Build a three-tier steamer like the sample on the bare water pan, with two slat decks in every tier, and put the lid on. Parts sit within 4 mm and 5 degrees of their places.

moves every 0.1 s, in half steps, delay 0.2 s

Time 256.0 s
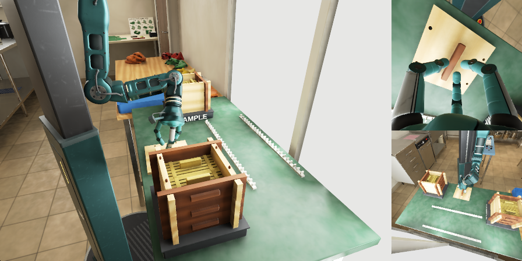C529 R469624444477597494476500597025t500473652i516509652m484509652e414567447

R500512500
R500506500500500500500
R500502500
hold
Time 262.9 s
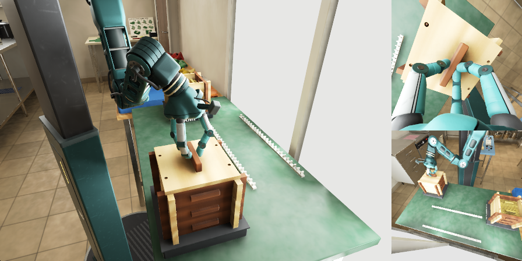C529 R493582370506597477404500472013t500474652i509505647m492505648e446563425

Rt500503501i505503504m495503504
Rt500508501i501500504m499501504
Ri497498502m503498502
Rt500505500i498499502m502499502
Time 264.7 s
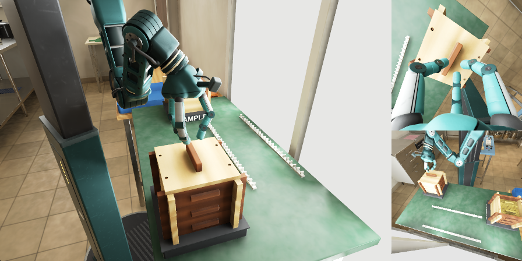C529 R493570370506597477404500472026t500473653i516509652m484509652e449560419

R500496502
R500488500e500488500
R500480500e500478502
R500482500e498480501
hold
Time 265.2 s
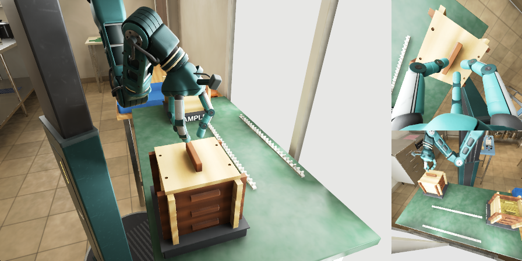C529 R493568370506597477404500472026t500473653i516509652m484509652e450559419

hold
hold
hold
hold
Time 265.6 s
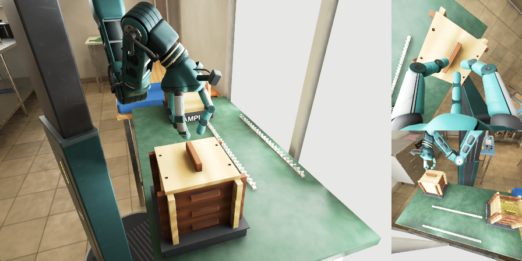C529 R493566370506597477404500472026t500473653i516509652m484509652e449557419

hold
hold
hold
hold
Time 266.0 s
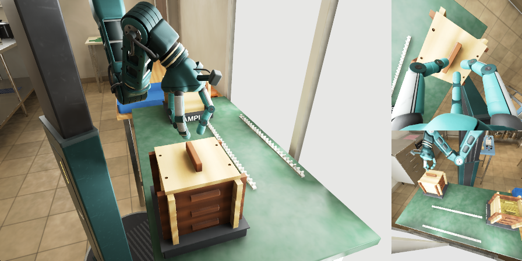C529 R493566370506597477404500472026t500473653i516509652m484509652e449557419

hold
hold
hold
hold
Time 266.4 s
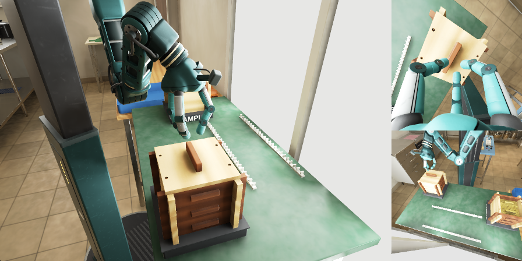C529 R493566370506597477404500472026t500473653i516509652m484509652e449557419

done
